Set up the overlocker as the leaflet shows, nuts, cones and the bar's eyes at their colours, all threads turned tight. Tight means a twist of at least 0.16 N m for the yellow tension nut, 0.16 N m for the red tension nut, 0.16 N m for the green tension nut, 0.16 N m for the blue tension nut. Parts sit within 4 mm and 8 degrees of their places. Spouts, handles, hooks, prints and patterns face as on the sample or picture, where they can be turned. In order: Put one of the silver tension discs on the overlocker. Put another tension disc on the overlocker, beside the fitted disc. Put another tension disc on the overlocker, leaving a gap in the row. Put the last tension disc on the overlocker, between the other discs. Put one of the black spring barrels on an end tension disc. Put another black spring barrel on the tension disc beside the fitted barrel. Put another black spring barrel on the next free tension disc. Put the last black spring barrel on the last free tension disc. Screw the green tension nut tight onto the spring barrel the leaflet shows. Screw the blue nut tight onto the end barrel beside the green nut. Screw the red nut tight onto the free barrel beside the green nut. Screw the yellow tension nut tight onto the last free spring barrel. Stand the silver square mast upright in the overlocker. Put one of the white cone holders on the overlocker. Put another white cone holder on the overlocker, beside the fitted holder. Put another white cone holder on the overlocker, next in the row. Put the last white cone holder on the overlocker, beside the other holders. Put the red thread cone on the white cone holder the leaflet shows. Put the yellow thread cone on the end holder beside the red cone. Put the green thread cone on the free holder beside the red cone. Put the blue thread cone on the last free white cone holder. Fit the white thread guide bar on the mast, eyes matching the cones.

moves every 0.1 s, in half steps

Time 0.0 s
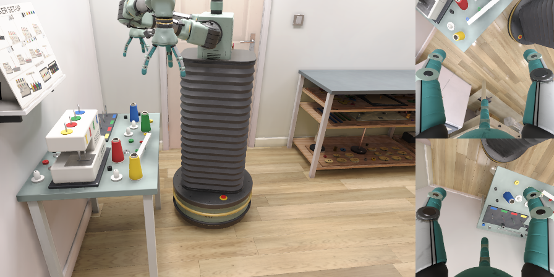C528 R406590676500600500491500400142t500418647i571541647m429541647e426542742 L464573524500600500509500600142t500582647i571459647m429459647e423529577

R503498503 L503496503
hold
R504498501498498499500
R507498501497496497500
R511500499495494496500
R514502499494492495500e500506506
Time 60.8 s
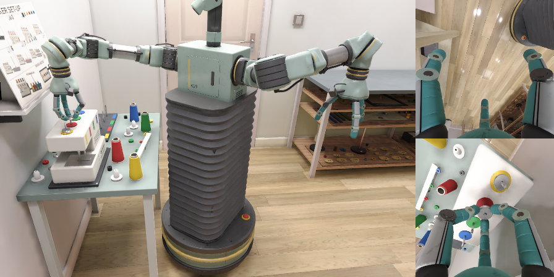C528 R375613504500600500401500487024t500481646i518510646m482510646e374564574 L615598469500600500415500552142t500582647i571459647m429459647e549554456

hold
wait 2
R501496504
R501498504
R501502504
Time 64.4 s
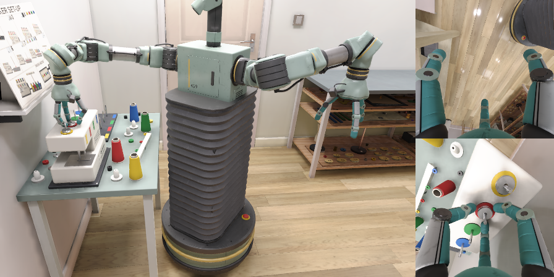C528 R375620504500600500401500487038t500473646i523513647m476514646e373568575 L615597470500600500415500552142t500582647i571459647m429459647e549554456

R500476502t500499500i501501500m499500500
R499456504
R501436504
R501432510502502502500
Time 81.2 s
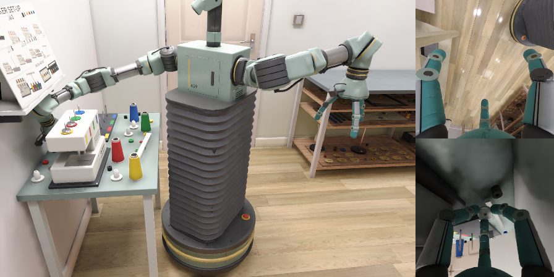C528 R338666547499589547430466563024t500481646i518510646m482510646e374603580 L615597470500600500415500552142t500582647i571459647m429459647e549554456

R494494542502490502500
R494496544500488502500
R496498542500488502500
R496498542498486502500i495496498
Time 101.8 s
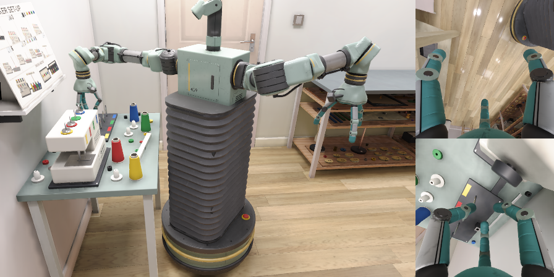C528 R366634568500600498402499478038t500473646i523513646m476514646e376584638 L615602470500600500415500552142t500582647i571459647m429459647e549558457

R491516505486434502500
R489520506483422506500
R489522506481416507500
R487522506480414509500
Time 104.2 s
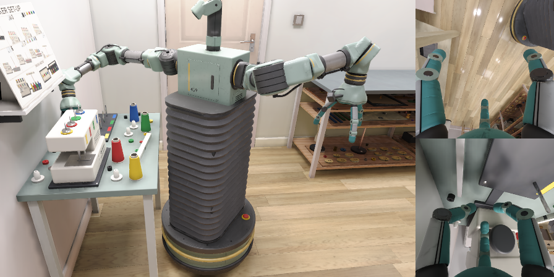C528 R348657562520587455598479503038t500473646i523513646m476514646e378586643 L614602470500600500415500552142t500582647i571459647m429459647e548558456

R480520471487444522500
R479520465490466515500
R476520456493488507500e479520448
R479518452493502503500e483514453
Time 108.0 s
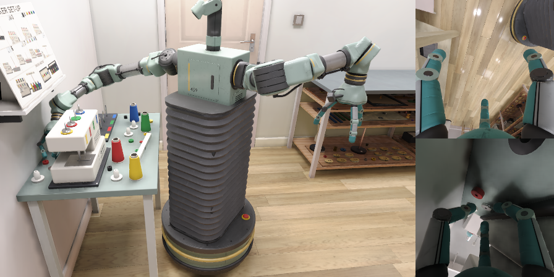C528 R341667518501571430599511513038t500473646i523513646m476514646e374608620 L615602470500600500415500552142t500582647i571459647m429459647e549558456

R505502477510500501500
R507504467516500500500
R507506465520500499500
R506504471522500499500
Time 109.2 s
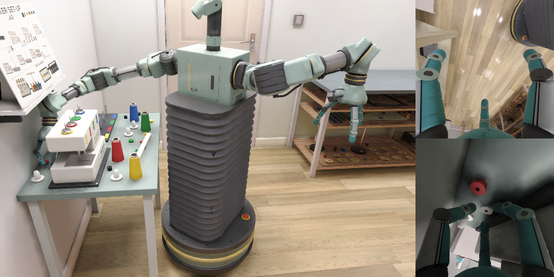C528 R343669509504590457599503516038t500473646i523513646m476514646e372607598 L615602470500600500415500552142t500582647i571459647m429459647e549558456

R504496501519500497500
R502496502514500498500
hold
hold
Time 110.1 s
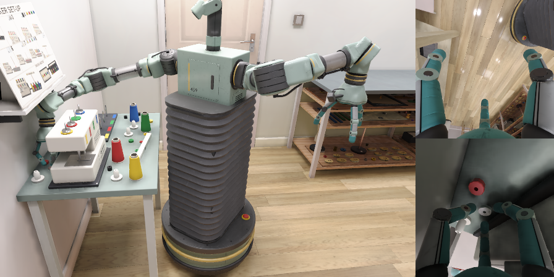C528 R343670510505595470599500516038t500473646i523513646m476514646e372605591 L615602470500600500415500552142t500582647i571459647m429459647e549558456

R506508489530502504500
R506508487532502505500
R506506489532502505500
R505506491530502504500
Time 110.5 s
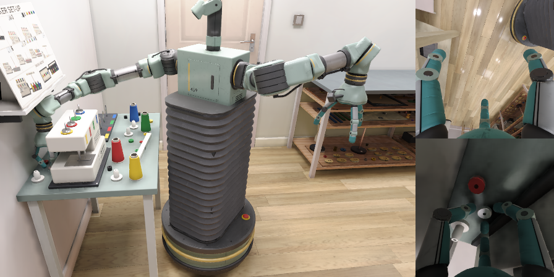C528 R344672508503599487599499515038t500473646i523513646m476514646e374604580 L615602470500600500415500552142t500582647i571459647m429459647e549558456

R503508492523502505500
R503510494519502505500
R503510494516502504500
R501496504496500499500
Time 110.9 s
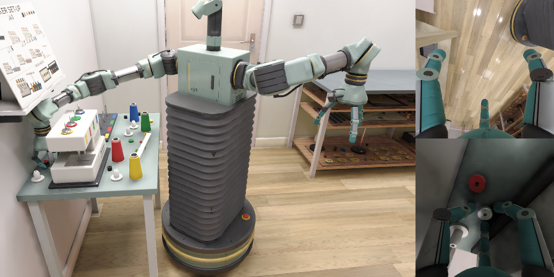C528 R344673507500600498599500513038t500473646i524513646m476514646e376604571 L615602470500600500415500552142t500582647i571459647m429459647e549558456

hold
Ri499501501
Ri500501501
R502496502
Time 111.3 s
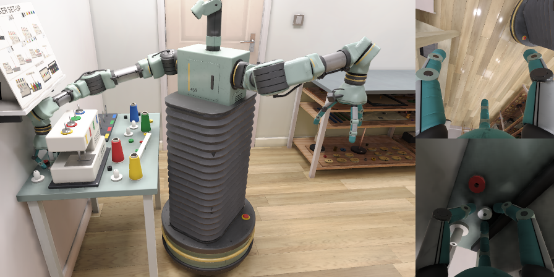C528 R344673507501600493599500514038t500473646i523513647m476514646e375604574 L615602470500600500415500552142t500582647i571459647m429459647e549558456

hold
R502498498504500501500
R503500496510502501500
R505502495514502502500
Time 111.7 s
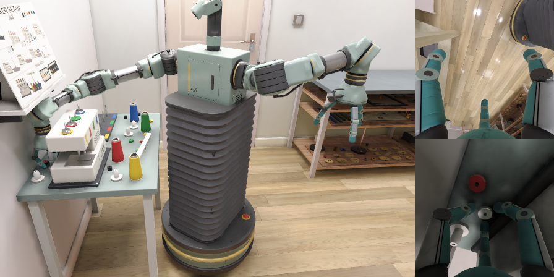C528 R344673507501600496599500513038t500473646i523513647m476514646e376604572 L615602470500600500415500552142t500582647i571459647m429459647e549558456

R505500497
hold
Ri500501500
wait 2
Rt500504500i495498500m504498500
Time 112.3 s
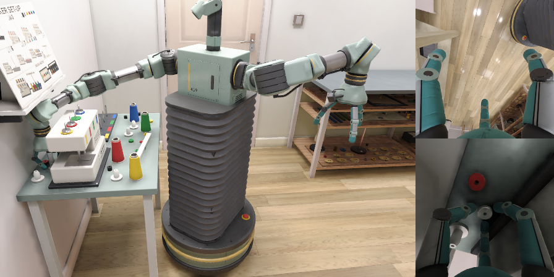C528 R344673507500600500599500513038t500473646i524513647m476514646e377603569 L615602470500600500415500552142t500582647i571459647m429459647e549558456

hold
Rt500504500
Rt500504500i495497499m504498500
Rt500504500i495497500
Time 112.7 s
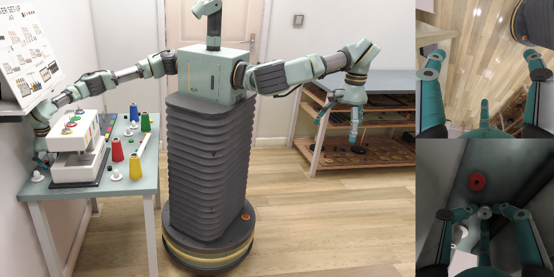C528 R344673507500600500599500513029t500478646i519511647m480512646e377603569 L615602470500600500415500552142t500582647i571459647m429459647e549558456

Rt500504500m504498500
Rt500499500i501500500m501499500
R502500502t500503499i496497498m504498499
Rt500505498i493496496m507496497
Rt500506498
R502500502t500506498i493496497
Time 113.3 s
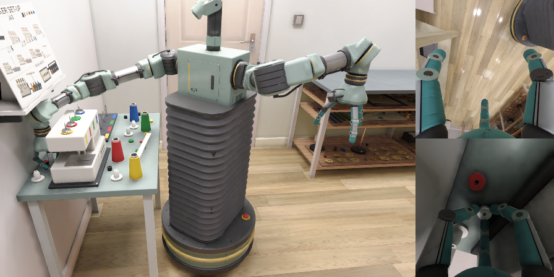C528 R344673507500600500599500513024t500480646i517510646m482510646e377603569 L615602470500600500415500552142t500582647i571459647m429459647e549558456

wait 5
R501494504498500500500
R499492504494500499500
R499490508488498498500
R499490508484498498500
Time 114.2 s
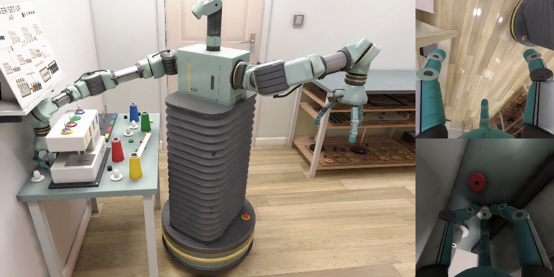C528 R344673507500600497599500513024t500480646i517510646m482510646e376603571 L615602470500600500415500552142t500582647i571459647m429459647e549558456

R501490510480498497500
R498490512478498497500
R498490512476498497500
R498488512476498497500
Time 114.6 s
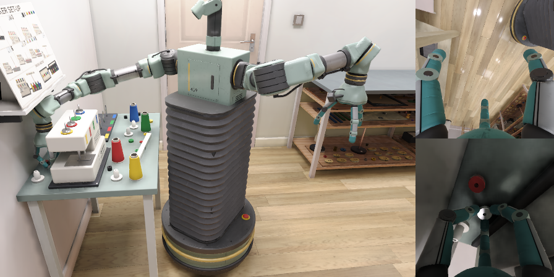C528 R344671508502599486599500514024t500480646i517510646m482510646e374604580 L615602470500600500415500552142t500582647i571459647m429459647e549558457

R499490510476498497500
R499488510476498497500
R498490512476498497500
R498490512476498497500
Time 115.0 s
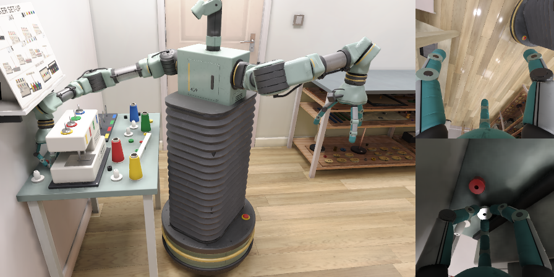C528 R343670509504596473599500515024t500480646i517510646m482510646e372605588 L615602470500600500415500552142t500582647i571459647m429459647e549558456

R499492508476498498500
R499494506476498500500
R502496502475500502500
R499498504477500505500
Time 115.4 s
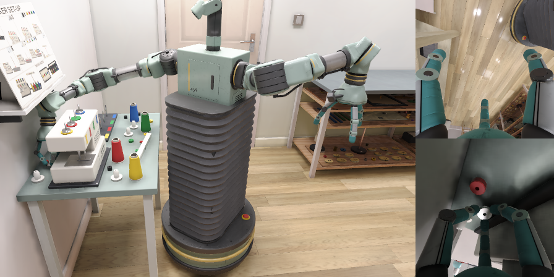C528 R343669510505592460599502516024t500480646i517510646m482510646e372607596 L615602470500600500415500552142t500582647i571459647m429459647e549558456

R499498506477502505500
R499498510477500505500
R498496512475500502500
R498494516475500502500
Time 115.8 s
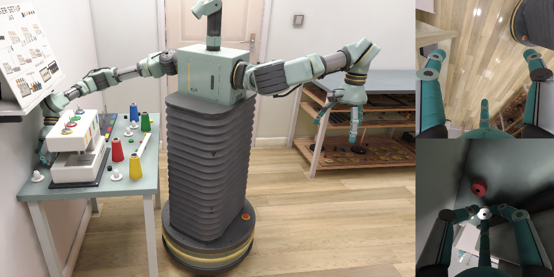C528 R343669510503586448599506515023t500480646i517510646m482510646e372609604 L615602470500600500415500552142t500582647i571459647m429459647e549558456

R497492520475500502500
R498492524475500502500
R495490532475500502500
R497488536478500501500i493497498m507496497
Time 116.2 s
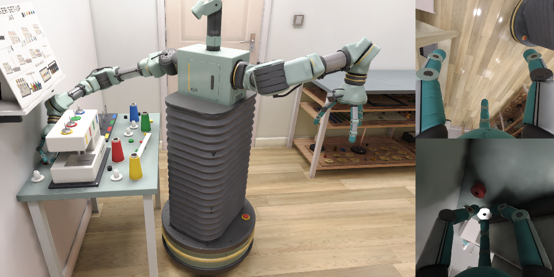C528 R342668513502578437598510514023t500480646i517510646m482510646e373610612 L615602470500600500415500552142t500582647i571459647m429459647e549558456

R494486542480500501500
R496484544484500500500
R497484546488500498500
R497484548492500497500
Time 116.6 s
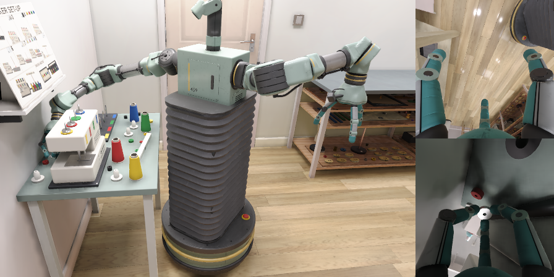C528 R341666520501571430599511513023t500481646i517510647m482510646e374608621 L615602470500600500415500552142t500582647i571459647m429459647e549558456

R499484550499500494500
R498484554505500491500
R500482559512500490500
R499482563518500488500
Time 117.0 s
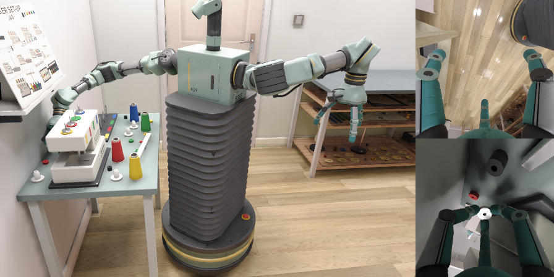C528 R340664528504572431599507513023t500481646i517510647m482510646e375604627 L615602470500600500415500552142t500582647i571459647m429459647e549558456

R501484561522500487500
R501486561524498485500
R503490559524496485500
R505492561524494487500
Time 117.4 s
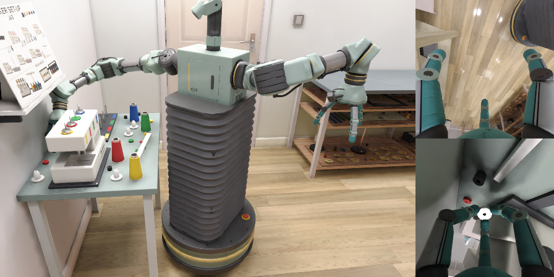C528 R341662539511579440599497514023t500481646i517510647m482510646e375600630 L615602470500600500415500552142t500582647i571459647m429459647e549558456

R505496561522492489500
R509496562518488488500
R510496558513488492500
R514492557509488493500
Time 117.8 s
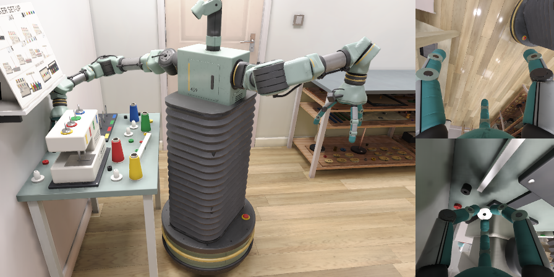C528 R342662549519585450598489519023t500481646i517510647m482510646e375598631 L614602470500600500415500552142t500582647i571459647m429459647e549558456

R520486556507488497500
R528476557506490501500
R539460554507494507500
R549444550506500511500
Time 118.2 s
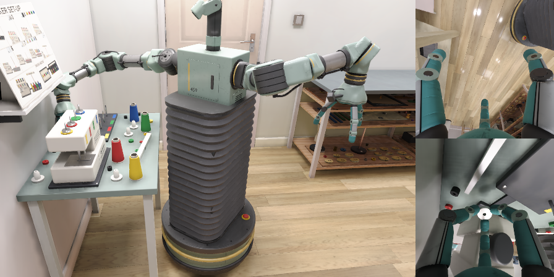C528 R345660558521586454596489524023t500481646i517510647m482510646e376592638 L614601470500600500415500552142t500582647i571459647m429459647e549558456

R557432539508506515500
R560426529508508517500
R560422517510508518500
R560416507512508514500
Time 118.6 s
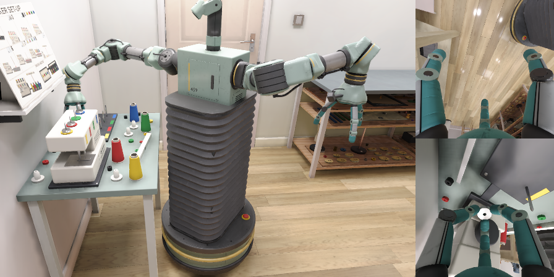C528 R354649563512590458598497520023t500481646i517510647m482510646e381579648 L615602470500600500415500552142t500582647i571459647m429459647e549558456

R563406495517506511500e508480511
R565396485521506507500e493510491
R560392474526506504500
R553396467526506500500
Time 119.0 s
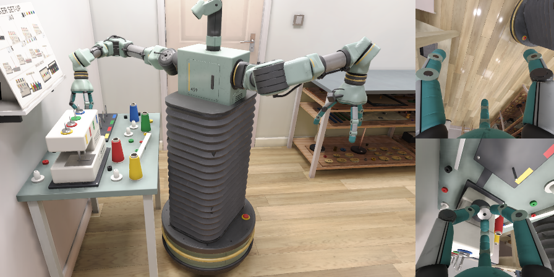C528 R364633562506594468599500516023t500481646i517510647m482510646e382577648 L615602470500600500415500552142t500582647i571459647m429459647e548558456

R544404460527504496500
R542410450525504496500e444566371
R538414435521504497500
R539414413514506504500e455496352
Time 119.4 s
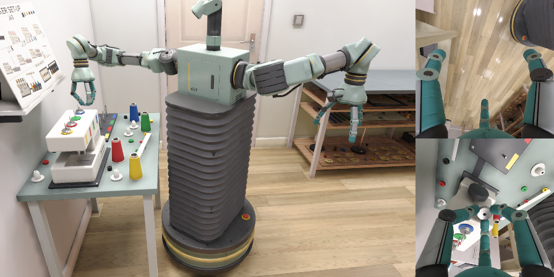C528 R371618555507598481599496513023t500481646i517510647m482510646e373588631 L614601470500600500415500552142t500582647i571459647m429459647e548558456

R537420396507508509500e466464358 Le498504500
R532430390502508512500e478444372 Le498506500
R518444389503506510500e488442377
R500462387507504509500e496444374
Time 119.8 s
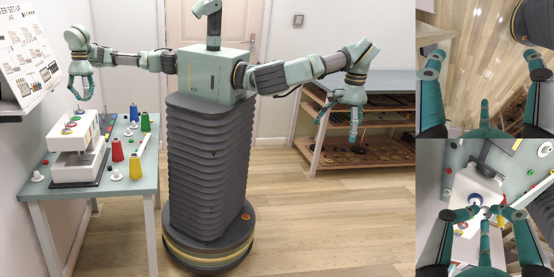C528 R376607537501599485600500509023t500481646i517510647m482510646e369581609 L615602470500600500415500552142t500582647i571459647m429459647e549559456

R486476389513500508500e505448371
R479490406519494505500t500504498i493496496e511452384
R481502435522492501500e513458409
R489512464519492497500
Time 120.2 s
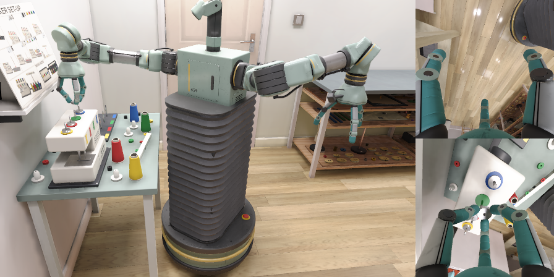C528 R374605521499600494599502511023t500480646i516510646m482510646e370572590 L615602469500600500415500552142t500582647i571459647m429459647e549559457

R494516485512496498500
R498512498506498499500
hold
R500500502
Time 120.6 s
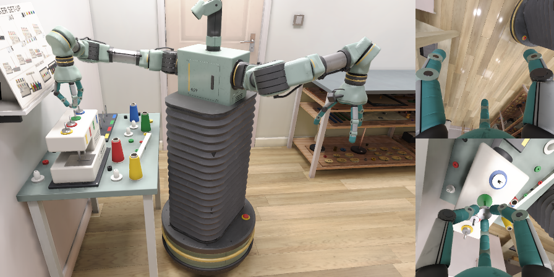C528 R373608519500600500599500513023t500480646i516510646m482510646e371571586 L615602470500600500415500552142t500582647i571459647m429459647e549559456

hold
hold
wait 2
R502500502
R502506502
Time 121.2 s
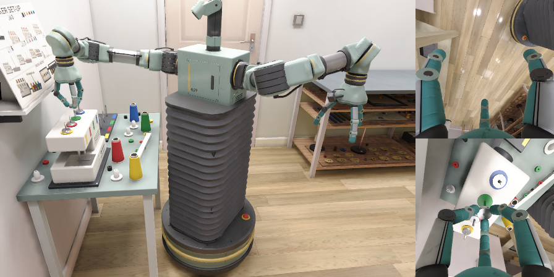C528 R373608519500600500599500513023t500480646i516510646m482510646e371571586 L615602470500600500415500552142t500582647i571459647m429459647e549559456

R502510502
R502512502
R502512502
R502512502
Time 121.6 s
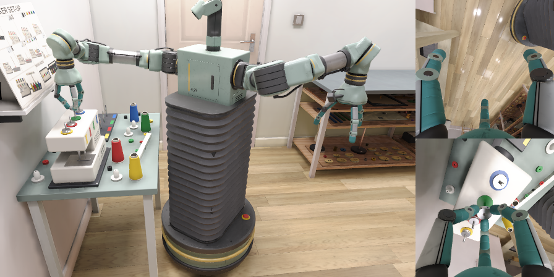C528 R373610519500600500599500513023t500480646i516510646m482510646e370573586 L615602470500600500415500552142t500582647i571459647m429459647e549559456

R502512502
R502512502
R502514502
R502514502
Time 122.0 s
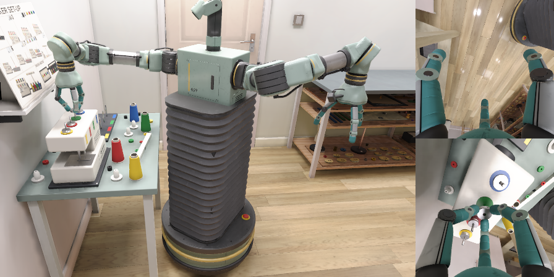C528 R373613519500600500599500513023t500480646i516510646m482510646e370574586 L615602470500600500415500552142t500582647i571459647m429459647e549559456

R500512502
R500512502
R502512502
R502512502
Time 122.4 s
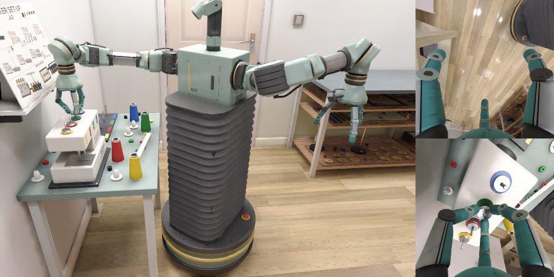C528 R373615519500600500599500513023t500480646i516510646m482510646e370576587 L615602470500600500415500552142t500582647i571459647m429459647e549559456

R502512502
R500512502
R500512502
R502514502
